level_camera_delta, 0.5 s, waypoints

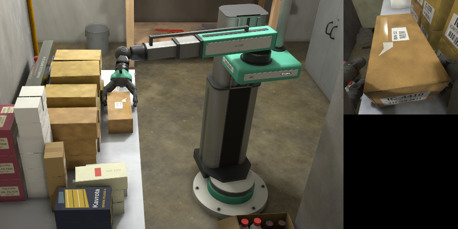R -176 971 1522, 2 45 -89, -100 0 -3, 109, tips 18 -62 147, 18 63 147, -18 62 147, -18 -62 147. Camera 1962, 2 56 83, 100 -4 0

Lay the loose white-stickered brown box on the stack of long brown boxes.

R502500492500498500499t500500500i500499500r500500500
